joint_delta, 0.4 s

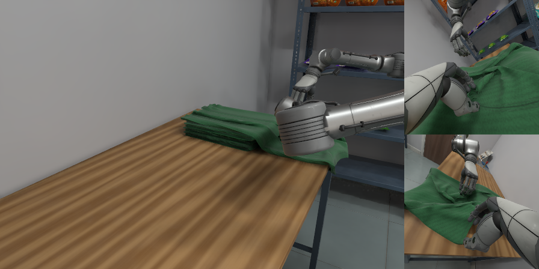R joints 47 66 -39 107 99 -65 -31, 619 -264 94, 1 4 -100, 28 96 4, 41, tips 14 22 134, 25 79 135, 6 80 135, -11 81 132. L joints 63 47 -82 113 44 -24 30, 592 -32 34, 12 -29 -95, -34 89 -31, 35, tips 14 -25 134, 25 -76 135, 7 -76 135, -11 -77 132. Torso joints 654. Base. Camera 234 1051 475, 53 -76 -36, -82 -57 0

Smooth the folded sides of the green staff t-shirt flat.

R500500500500500500500501t500499500i500499500m500500500r500500500 L502494500495501499500490t501494499i500502500m500502500r500505500
